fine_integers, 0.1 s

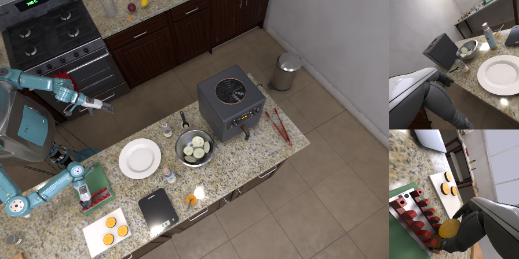R 402 -444 95, -41 -20 -89, 41 -91 1, 35, tips 15 12 125, 15 81 126, 7 43 70. L 562 -14 299, 0 0 -100, -100 0 0, 96, tips 15 12 123, 21 -106 124, 4 -106 125. Base. Camera 1086 -737 1418, -2 43 -90, 99 -12 -8
40224,-44374,9467,28847,6172,-6910,3521,1531,1209,12466,1486,8117,12600,667,4344,7005,56162,-1445,29905,-22223,22194,-7,9600,1521,1196,12311,2118,-10566,12424,410,-10620,12530,0,0,0

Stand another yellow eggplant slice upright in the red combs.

40201,-43764,8847,28730,6513,-7365,3217,1532,1413,12365,1488,7840,12498,664,4342,7077,56168,-1496,29868,-22227,22199,-2,9600,1521,1196,12311,2118,-10566,12424,410,-10620,12530,10,0,0
